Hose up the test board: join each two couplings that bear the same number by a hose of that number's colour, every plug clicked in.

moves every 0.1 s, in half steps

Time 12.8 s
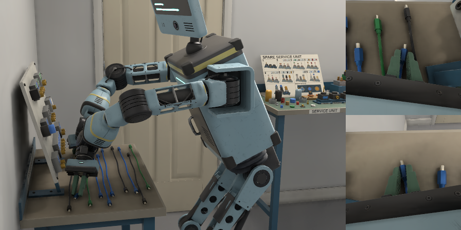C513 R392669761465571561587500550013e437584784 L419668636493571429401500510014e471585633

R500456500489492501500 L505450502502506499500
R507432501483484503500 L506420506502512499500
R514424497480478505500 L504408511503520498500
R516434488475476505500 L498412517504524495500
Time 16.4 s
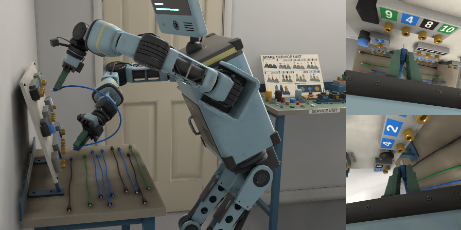C513 R411637675456557430509580559013e437581786 L397577662452587490478500598014e485539622

R477508499 L478502489
R479506496 L478506494
R481504495 L481506495
R477504497 L478506494499500503500
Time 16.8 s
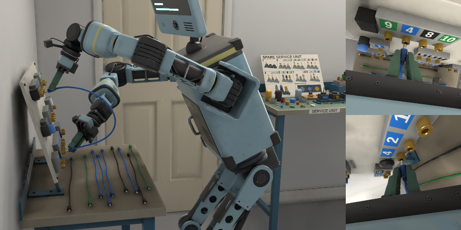C513 R406638674457557430509580559013e437581785 L393578661453588490478500598014e483541624

R476504498501502502500 L474506494
R476504498 L474506491499498503500
R469506497 L472508491
R465508495 L469510490498500505500
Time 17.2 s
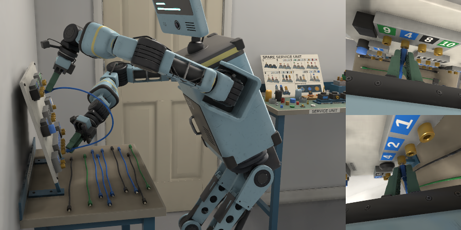C513 R405639673458557430509580559013e437581784 L391578661453588489478500597014e481542627

R463510496 L466512489
R459512493500506504500 L464516488
R458514494 L465518487
R457516492 L464520488
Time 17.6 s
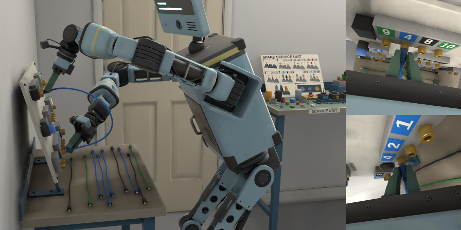C513 R404639673457557430508580559013e437581783 L390579660453587489478500598014e480543628

R457518492 L463522487
hold
R464516493 L465522487
R476512495502504499500e500496491 L476516490
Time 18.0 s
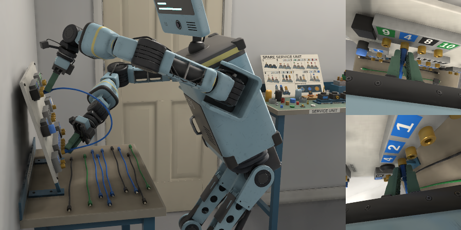C513 R404639673457556430508580559013e437582783 L390579660453587489478500598014e480543628

R487506498502502499500e499492498 L488508495499498503500
R495502498e499494498 L495504496501500502500
R499500498 L499500498
R500500500 L500498500500500500500
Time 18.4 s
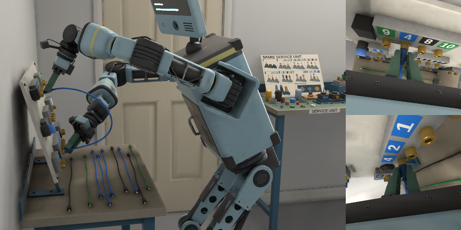C513 R404639673457557430509580560013e437580783 L390579660453587489478500598014e481542626

R500500500500500500500
hold
hold
L502498499
hold
hold
R503500501
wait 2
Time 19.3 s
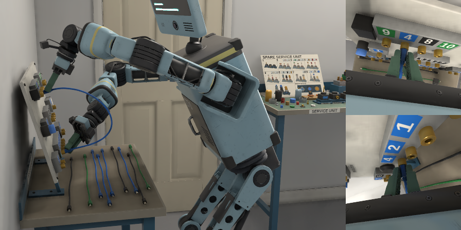C513 R404639673457557430509580559013e437580784 L390579660453587489478500598014e481542626

R503500501500500500510 L502498499500498500510
R503500501500500500508 L502498499500498500508
L503500501500500500500
hold
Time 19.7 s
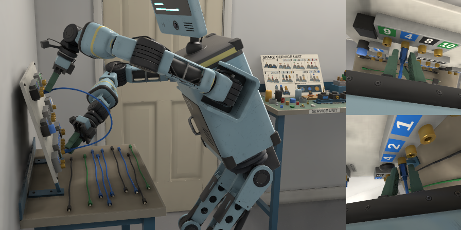C513 R404639673457557430509580559021e437580784 L391578660453587489478500597022e481542626

R502496508 L507494501
R504486523 L524476502
R513478543506506499500 L539464492498494501500
R529478567513512499500 L546462472498486504500e536470470
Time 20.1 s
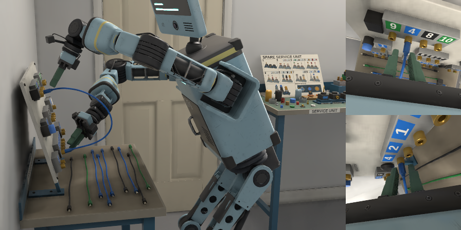C513 R406636680455559433511578562021e437578788 L396573659452587487475501597022e484539624

R533492575520516498503 L546488451496482505504e537480460
R524510571524520498500 L540526441496480505500e535498453
R510522563529522498503 L536560438498480504503
R501528559529522498500 L536576443498480504500
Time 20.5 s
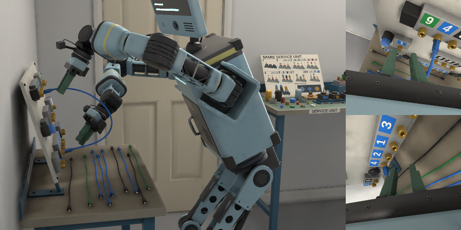C513 R410638695447570452522566572026e438571794 L405580646451584477460502592027e492538613

R498528554526522497500e500480488 L539582451496482505500
R497528552526522497500e500482479 L539584455496482505500
R496528553527522499500 L537584456496482505504
R495530551527522499500 L533588456498480504500
